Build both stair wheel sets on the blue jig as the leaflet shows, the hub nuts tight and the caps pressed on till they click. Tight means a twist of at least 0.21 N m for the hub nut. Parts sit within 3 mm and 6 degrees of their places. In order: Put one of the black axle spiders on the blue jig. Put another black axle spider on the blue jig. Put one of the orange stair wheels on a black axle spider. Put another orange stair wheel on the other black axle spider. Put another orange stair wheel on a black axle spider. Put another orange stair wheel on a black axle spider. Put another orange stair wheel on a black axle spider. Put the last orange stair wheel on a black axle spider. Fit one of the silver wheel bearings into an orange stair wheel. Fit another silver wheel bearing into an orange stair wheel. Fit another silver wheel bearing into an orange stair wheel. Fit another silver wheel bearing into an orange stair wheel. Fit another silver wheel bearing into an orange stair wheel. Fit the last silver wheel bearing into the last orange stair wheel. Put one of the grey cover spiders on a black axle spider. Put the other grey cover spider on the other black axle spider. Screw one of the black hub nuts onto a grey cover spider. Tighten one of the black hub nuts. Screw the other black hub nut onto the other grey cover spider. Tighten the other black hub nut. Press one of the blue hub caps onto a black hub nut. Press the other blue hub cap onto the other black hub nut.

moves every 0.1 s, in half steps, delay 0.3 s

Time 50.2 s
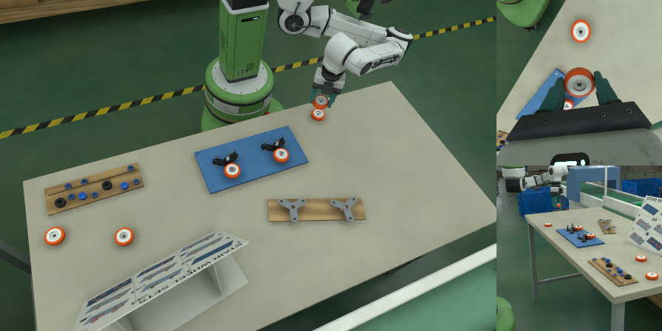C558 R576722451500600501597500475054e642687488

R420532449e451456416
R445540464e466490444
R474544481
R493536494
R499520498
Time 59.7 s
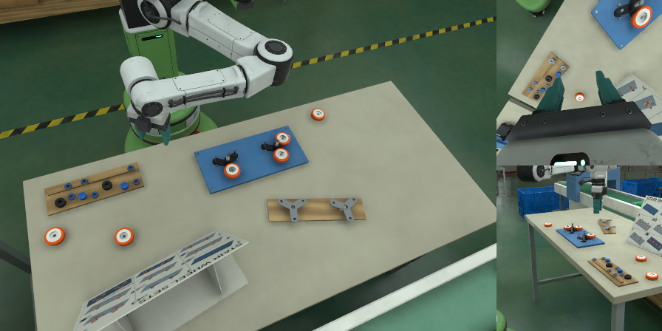C558 R449702393500600500597500476061e527650420

R435532453500518500500
R424536448500522500500
R421538445500524500500e426514434
R419540443498526501500e422512440
R421540443498526501500
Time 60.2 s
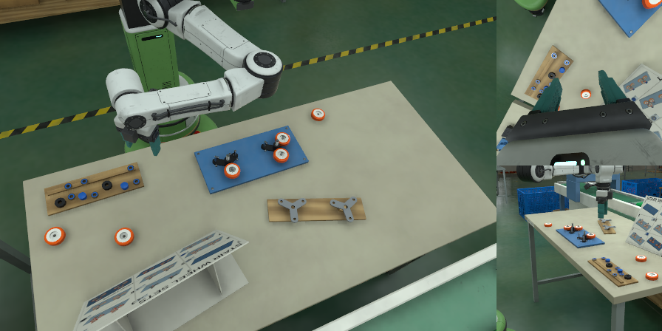C558 R438708384500600501594500466070e514654406

R421538443500526502500
R419538443500528500500
R419540443498530500500e415516460
R419540443498530501500e416514467
R422540441498528501500e411512470
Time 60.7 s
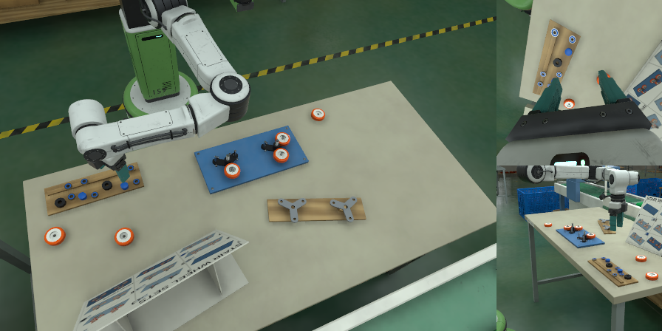C558 R417718369500600501583501445070e493659392

R420540441498528501500
R419540443498528501500
R421540443498528501500
R423544444500526500500
R425548444500524500500
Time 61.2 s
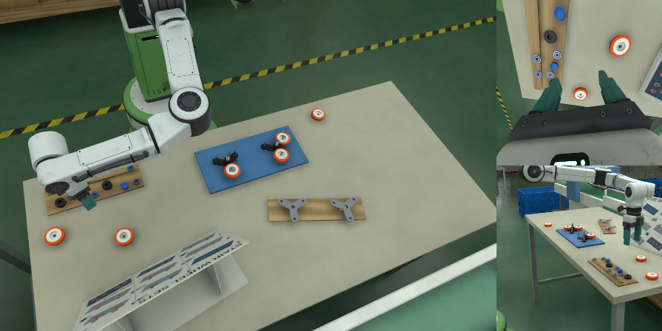C558 R396729353500600501566500425070e470664384

R432554450498522501500e401520502
R444558459498518501500e411520509
R465552473498512501500
R483544487498506501500
R495528495
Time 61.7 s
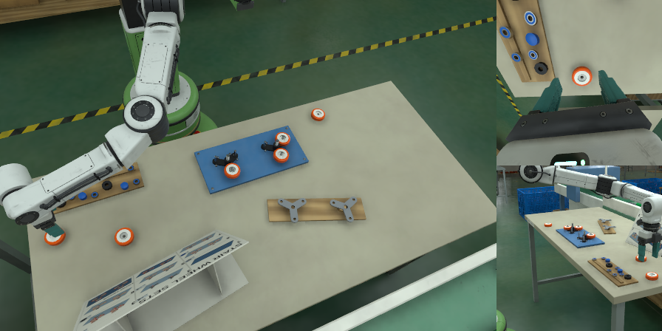C558 R376744339500600501547501412070e443670383

R499512498
hold
hold
hold
R501516502
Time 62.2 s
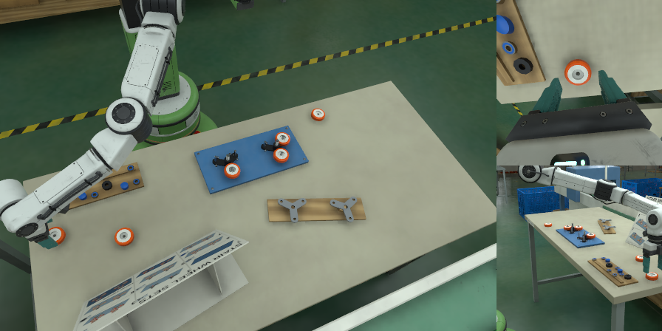C558 R374750337500600500544500410070e439673385

R505532505
R502538507
R501534502500500500460
R500524502500502500460
R500510500500500500460
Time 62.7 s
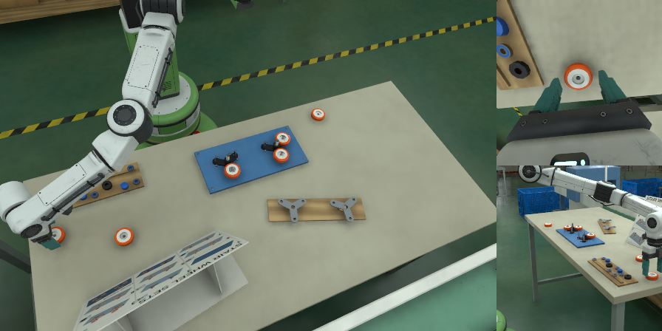C558 R374756337500600500544500410070e438676385

hold
hold
R502498500500500500460
R502498500500500500460
R500498500500500500490
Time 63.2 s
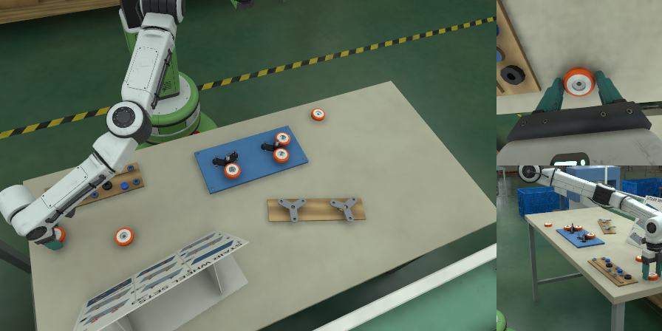C558 R374759338500600500544500410054e437678386

R500500500500500500490
R500500500500500500490
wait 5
R500476500
R500450500
R503422503500502500500e527456484
R511404507e537448482
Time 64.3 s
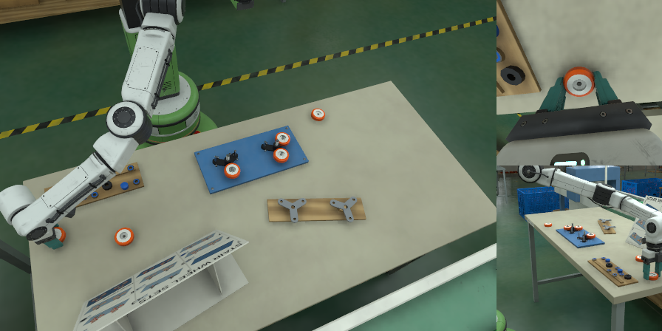C558 R375759338500600500544500410054e438677386

R525394514500504500500e556446483
R537398524e567448486
R557412535502504500500e586456493
R573428545502504499500e595462499
R588450553502504499500e605472508
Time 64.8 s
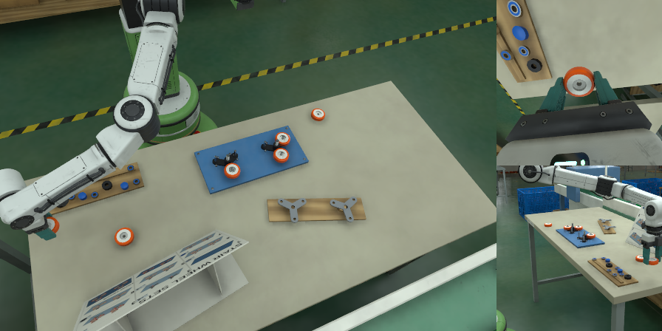C558 R378736340500600499542499409054e450665382

R595470558502504499500
R599484557502504500500
R601494560502504500500
R601500560502504500500e605502540
R600500562500504498500e602494546
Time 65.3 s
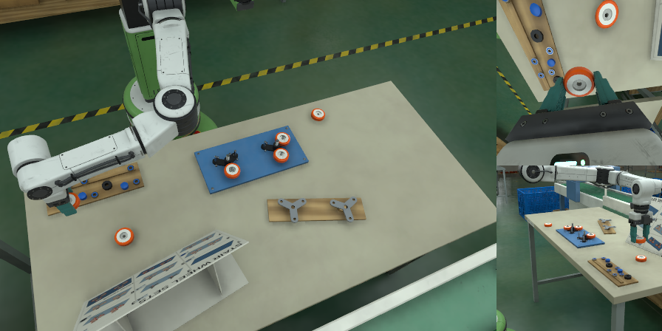C558 R399722353500600500539500408054e478659385

R600500562500504498500e602496554
R601500560502504500500e598498561
R601500560502504500500e596498569
R601500560502504500500e590496576
R599500559502506499500
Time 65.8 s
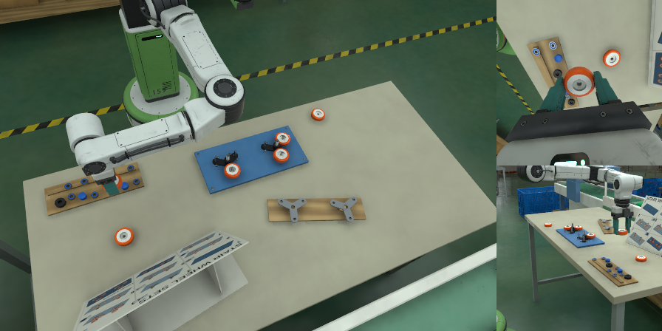C558 R425722369500600499536499407054e505658399

R599500559
R599500559500504500500
R601500560500504500500e574488609
R601500560500504500500e565502619
R599500559502504500500e557524629
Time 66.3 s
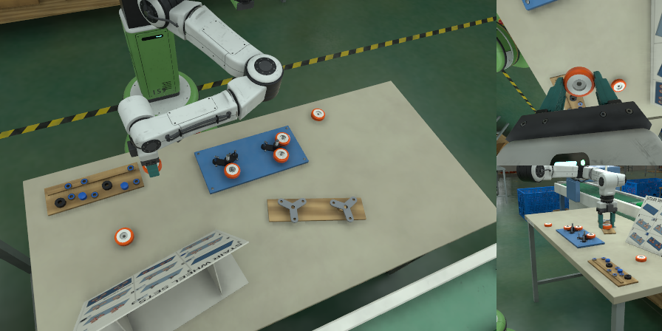C558 R451722385500600500532500405054e528658422

R599502559502504500500e546532637
R597508559500504498500e534524636
R592522554e524510628
R581536549500502498500
R552544531
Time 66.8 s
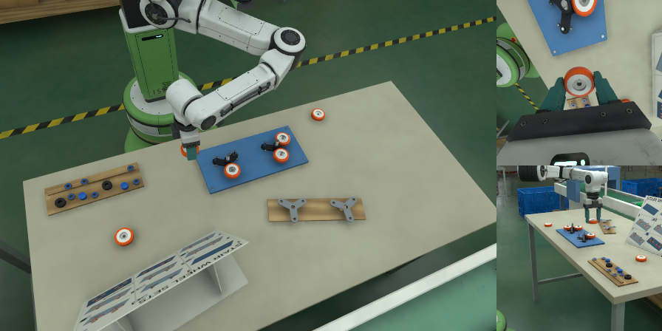C558 R477722401499600500528500404054e541662457

R523544514500502500500
R507532504
R502516500
R500506500
hold
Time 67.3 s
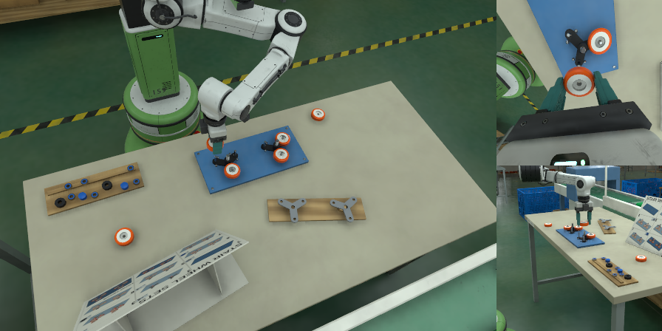C558 R491732409500600500527500404054e542666474

hold
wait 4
R498500500
hold
hold
hold
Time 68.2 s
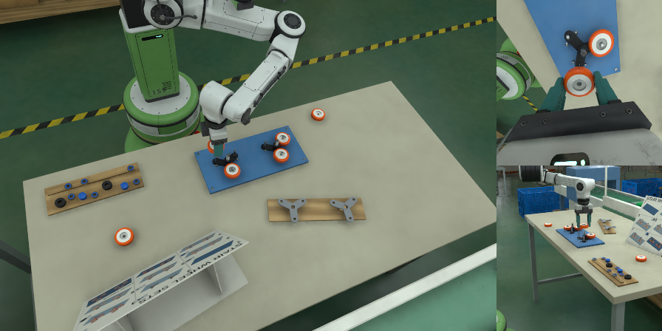C558 R491734409500600500527500404054e542666474

R498512500
R498526500
R500540500
R500544500
R498542500
R500534500
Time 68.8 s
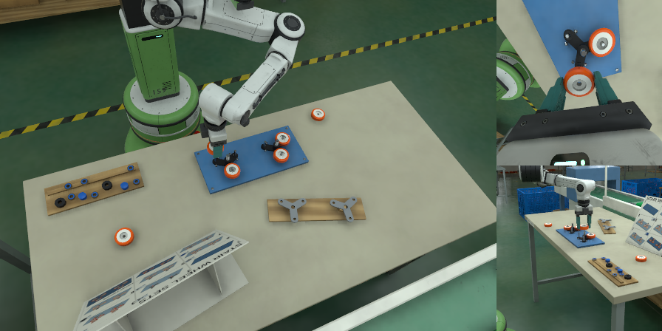C558 R491737409500600500526500404054e542669474

R500526500
R500520500
R500524500
R500530500
R500528500
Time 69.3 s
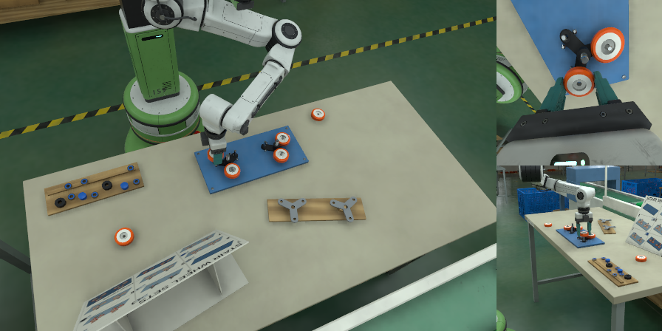C558 R491747409500600500527500404054e540674474

R498524500
hold
R500504500
hold
hold
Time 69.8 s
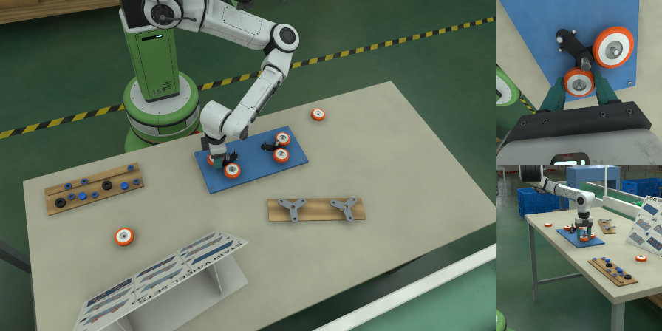C558 R491754409500600500527500404054e539678474

R500502500500500500514
R500502500500500500507
hold
hold
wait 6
R500486500
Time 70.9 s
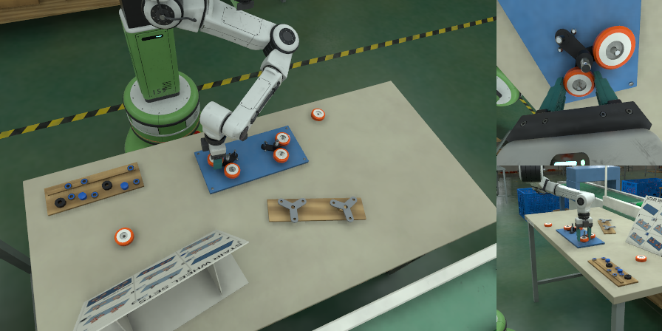C558 R491754409500600500526500404059e539678474

R500464500
R495440495500500500509
R487420486
R467422467500498500500e505464439
R444444443500496500500
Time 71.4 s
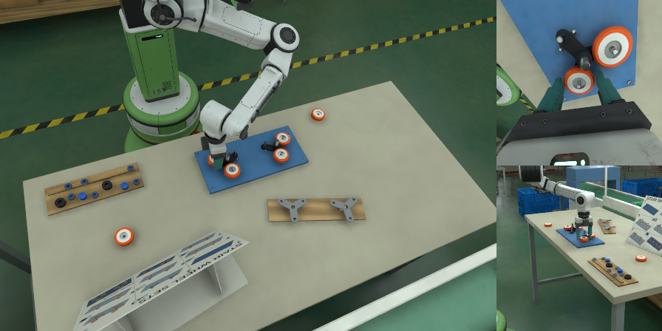C558 R491749409500600500527500404061e540675474

R426470424500494500500
R420486416500494500500
R420494416500494500500
R420498416500494500500
R420500416500494500500e442506387
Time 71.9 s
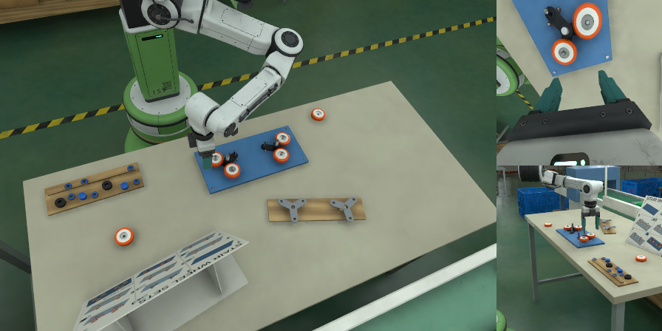C558 R476734393500600500530500405070e538672449

R418500416500494500500e438502394
R420500416498494500500e433502403
R419500418498494501500e429502412
R419500418500494502500
R420500416500494500500
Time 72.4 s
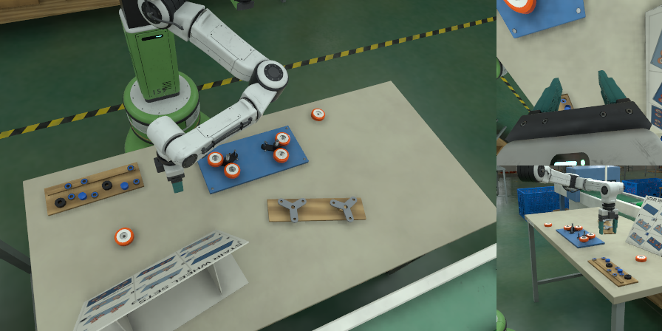C558 R458734373500600501535501406070e522674419

R422506417498494500500
R424514417498494500500
R429530423e414504448
R438552433498496501500e419512459
R458562455
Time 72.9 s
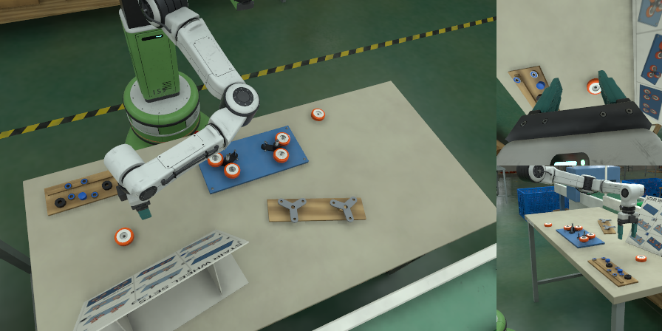C558 R437735351500600501540501408070e500675399

R481560477498498500500
R496544491
R500524498
hold
hold
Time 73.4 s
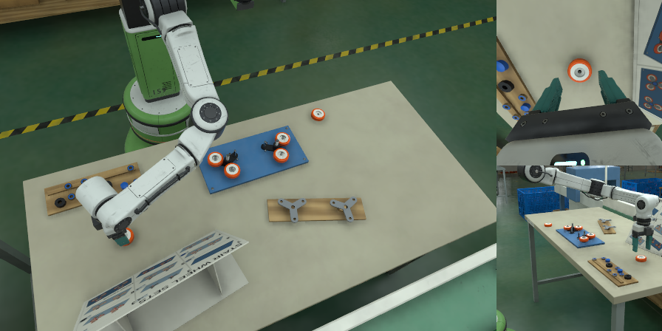C558 R425749339500600501543501409070e486680393

R502500500
hold
hold
R502516500
R501532502
R500538502
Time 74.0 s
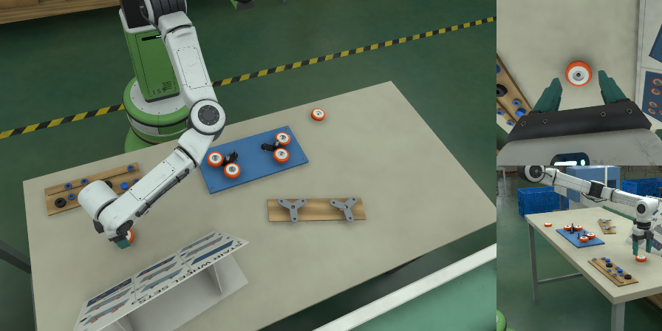C558 R425750338500600500542500409070e486680393

R500534502500500500460
R500522500500500500460
R500510502500500500460
hold
R500500500
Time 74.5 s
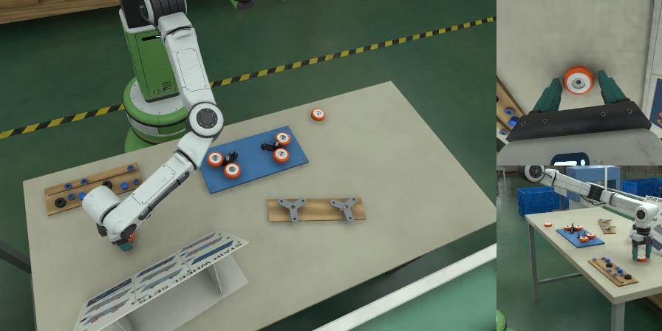C558 R426759339500600501543501410070e484684394

R500500500500500500460
R500500500500500500460
R500498500500500500490
R500498500500500500490
R500498500500500500490
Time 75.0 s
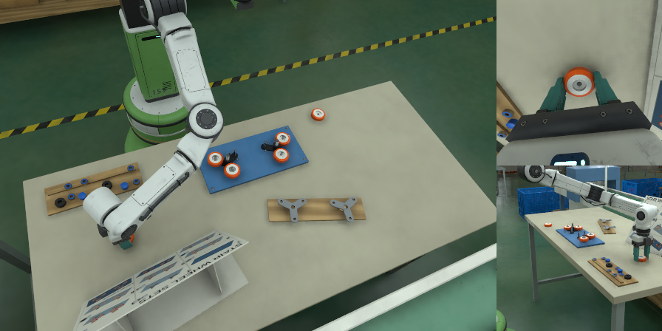C558 R425759339500600501543500410052e484685394

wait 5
R500478500
R500452502e514472495
R503422505e522458493
R510404509500498500500e530452495
R522394518e541452502
R534396531500498500500e551454511
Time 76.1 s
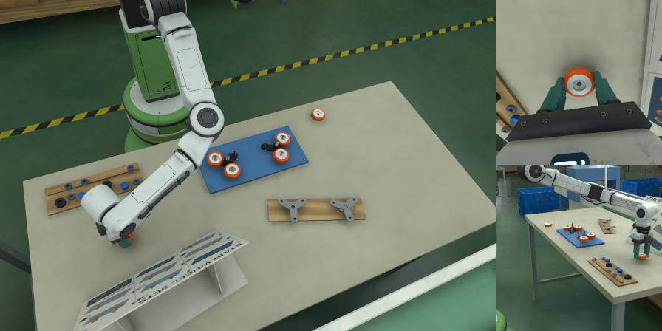C558 R425752339500600500543500409052e487680393

R551412545500498500500e564462524
R564430559e577472540
R575452570502498500500e586484554
R580470575502496500500e587492565
R586486579
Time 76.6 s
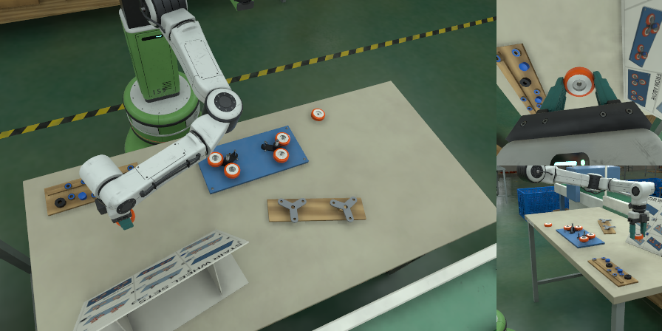C558 R436726348500600499544499410052e502669399

R586494579502498499500
R586500579502498499500
R586500579502498500500e573504596
R587500581502498500500e569498604
R587500581502496500500
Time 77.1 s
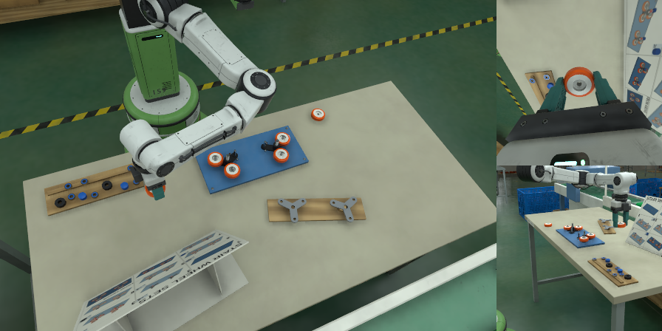C558 R455721367500600499546499411052e523669419

R586502579
R586502579500498500500
R586500579500498500500e537492625
R586500579
R586504579502498499500
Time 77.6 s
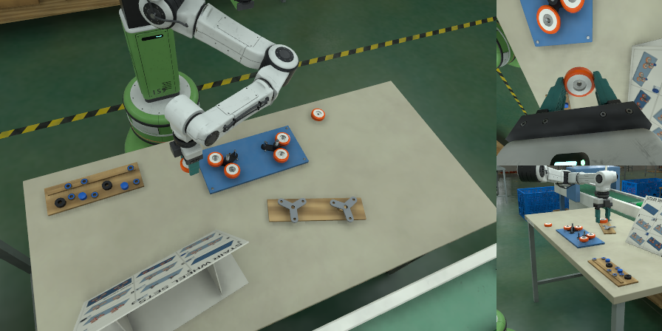C558 R478722388500600500548500412052e538670449

R584510576502496499500
R579522573
R570534565500498500500e489504611
R545542542
R522544520
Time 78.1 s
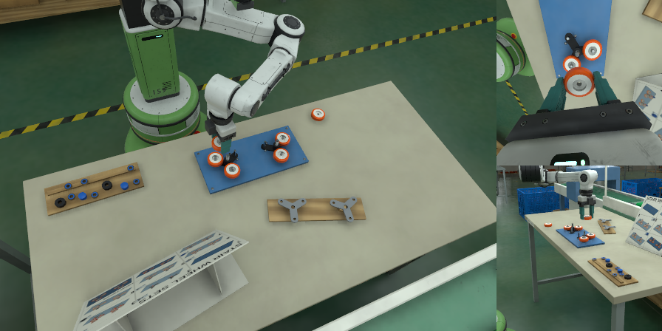C558 R502724411500600500550500414052e541669483

R505532505
R500516500
R499506498
hold
R500500500
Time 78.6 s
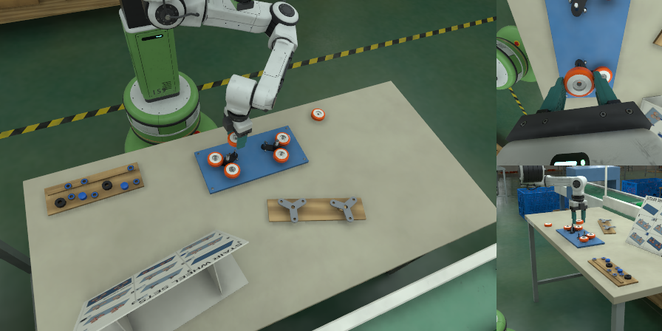C558 R508733417500600500551500414052e539672493

hold
hold
R500512502
R500526502
R500540502
R500546502
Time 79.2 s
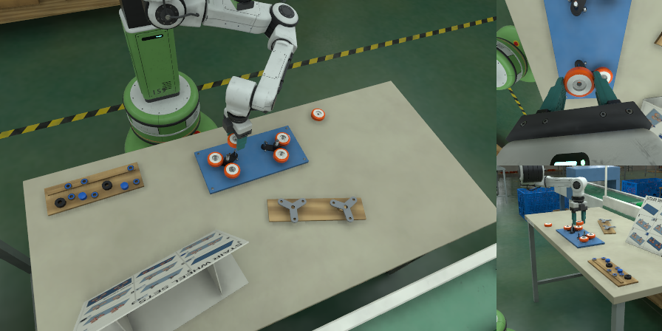C558 R508734416500600500551500414052e539673493

R500544500
R500534500
R500526500
R502520500
R500524500
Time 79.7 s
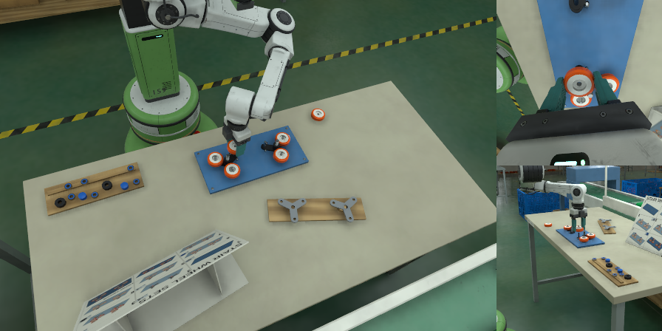C558 R508746417500600500551500414052e537679493

R500528500
R500528500
R500524502
R500514502
R500504500
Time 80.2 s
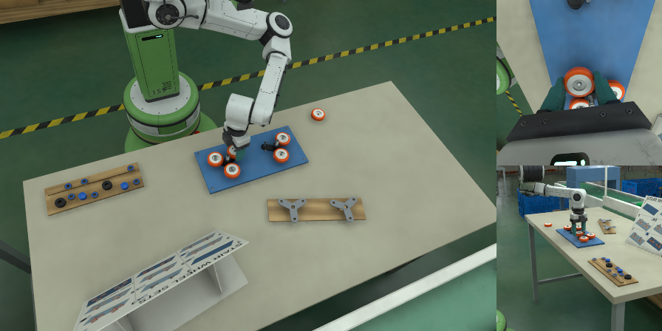C558 R508752417500600500551500414052e536682494

hold
hold
R500502500500500500514
R500502500500500500509
hold
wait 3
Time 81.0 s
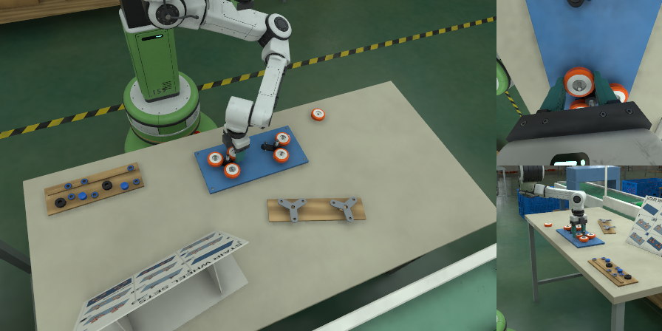C558 R508754417500600500551500414054e535683494

hold
hold
R498488500
R500470500
R503446503500498500509
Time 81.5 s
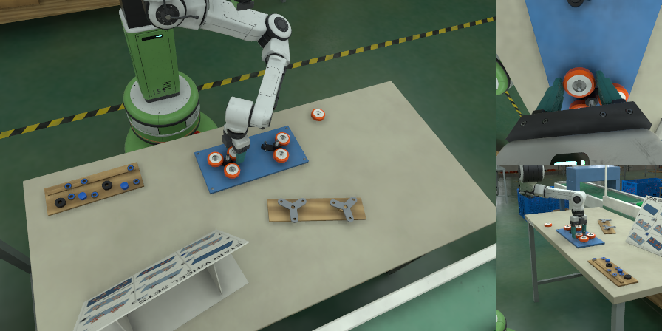C558 R508754417500600500551500414061e535683494

R509424506500494500500
R529424517500488500500
R557442537500480500500
R578464550500474500500e487464577
R587480557500470500500e480470580
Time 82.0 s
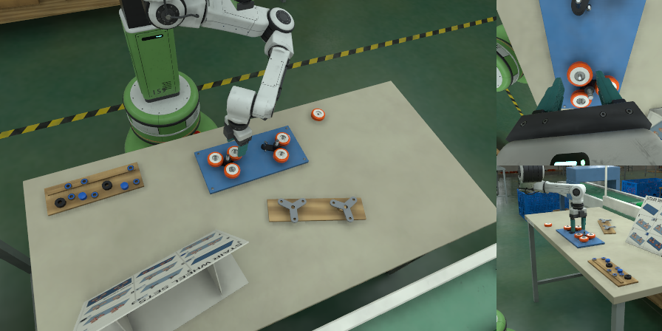C558 R510740418500600500555500416061e537676496

R591490558500466500500
R590496559500464500500
R590498559500464500500
R588500559500464500500
R587500557500464498500
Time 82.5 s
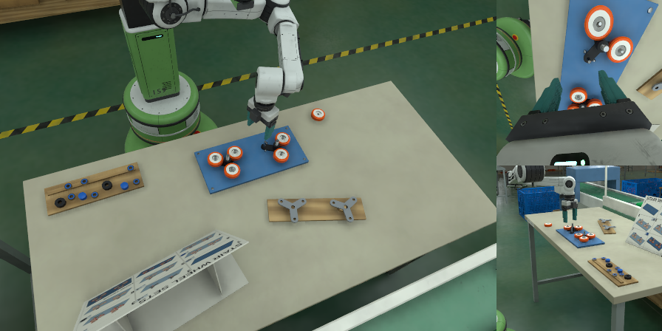C558 R532734433500600500576500435070e531670516

R585500556500464498500e485488529
R585500556500464500500
R587500557500464500500
R587500557500464500500
R589502557500466498500
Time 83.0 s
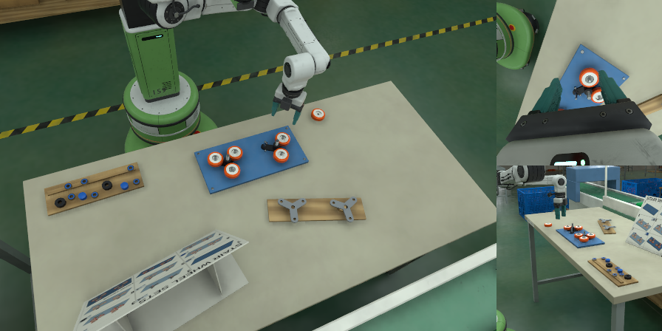C558 R555734449500600500593500463070e526668526

R589508557500466498500e500500500
R587518557500468498500e506500491
R580534553502470499500
R566554543500474498500
R543560527500480500500
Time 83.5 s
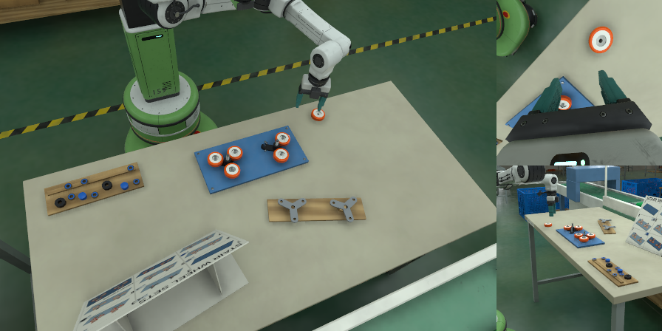C558 R578736464500600500600500494070e525668526

R519554513500488500500
R506540501500494498500
R502522500
hold
hold
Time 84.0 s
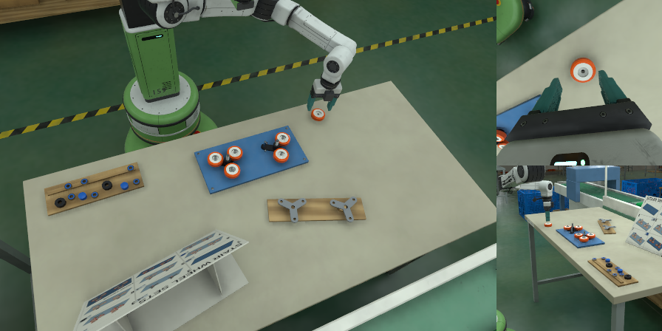C558 R588749471499600500600501510070e526675522

R498500500
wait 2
R506516501
R510532502
R508538502
R504534501500500500460e502510490
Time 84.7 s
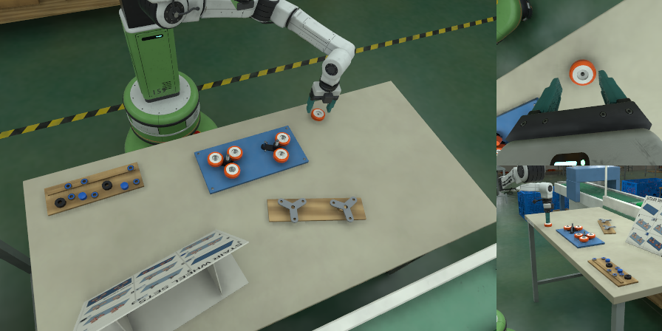C558 R589751471500600500600500510070e526677522

R500524500500500500460
R500510500500500500460
hold
R500500500500500500460
R500498500500500498460
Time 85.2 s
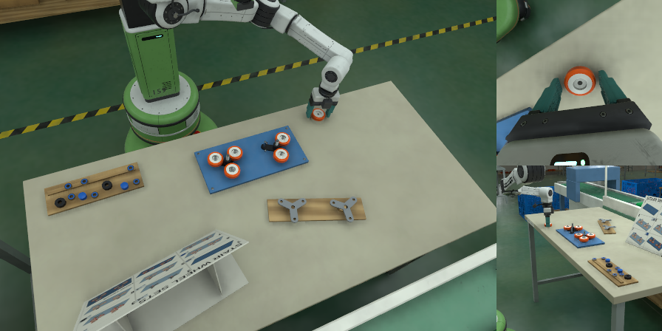C558 R590759471500600500600500510070e526679519

R500498500500500498490
R500500502500500500490
R500500500500500500490
hold
hold
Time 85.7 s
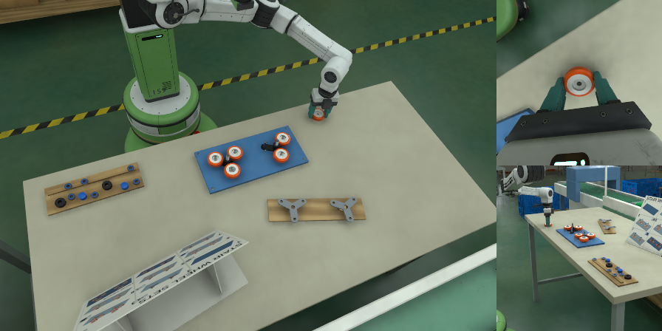C558 R590759471500600500600500510053e526679520

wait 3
R500478500
R498454500500502500500
R496426499500514500500
R493410496500526502500
R484404488500534502500e504448517
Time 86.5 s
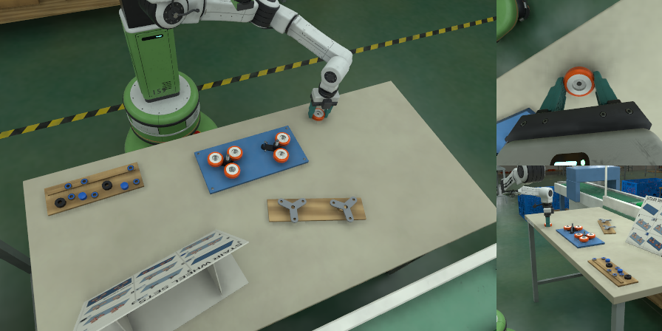C558 R590754471501600500600499509053e526677521

R476412482500536500500e504448516
R465424473500538500500e503452513
R458436469500538502500e502464509
R451448463500538500500
R446460460500538500500
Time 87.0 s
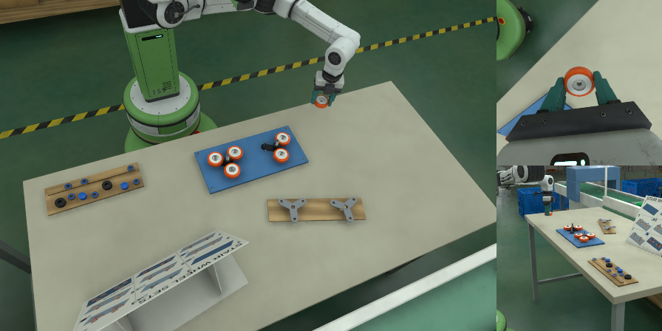C558 R585732467500600500598500480053e527665526

R443472455500538500500
R441482455500538502500
R439488454500538502500
R439494454500538500500e510492486
R438498452500538500500
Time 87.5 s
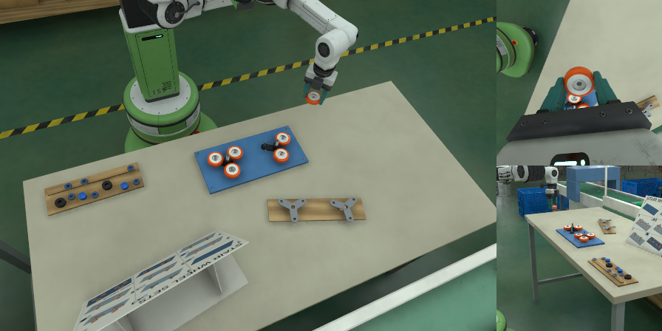C558 R573723458501600500587499451053e527661526

R437500454500538500500
R437500454500538502500
R436502451500538502500
R432504448500536500500e518498467
R431510448500536500500
